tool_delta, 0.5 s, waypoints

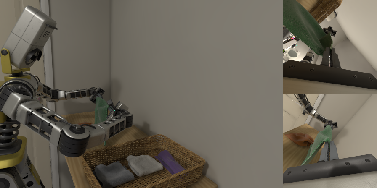R -154 296 994, -46 1 89, 57 -77 30, 4. L -257 292 1201, 45 0 -89, 58 -76 29, 4. Base. Camera 532, 1 21 98, 100 -4 0

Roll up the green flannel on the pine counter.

R500500500500500500496 L500500500500500500498 B500500500
